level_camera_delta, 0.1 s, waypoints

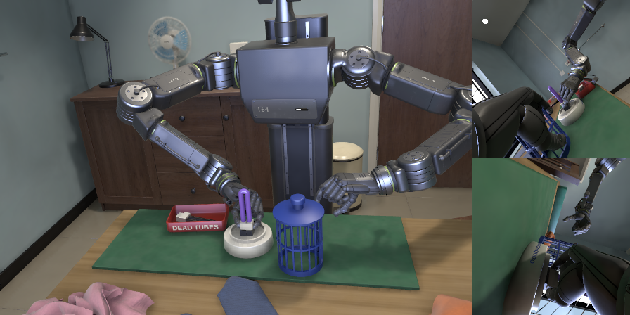R -25 523 828, -14 43 -89, 95 -21 -25, 11, tips 2 25 102, 12 59 105, 5 38 53, -9 36 47, -19 35 43. L 160 482 819, -62 78 1, 78 62 -1, 26, tips 12 -13 105, 12 -66 105, 5 -36 62, -8 -33 56, -18 -33 50. Camera 1357, -4 39 92, 100 9 0

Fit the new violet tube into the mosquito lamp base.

R500490498504500513489t510517496i504479494m500500500r500500501l500500500 L500500499500499500501t500501500m500499500r500499499l500500499
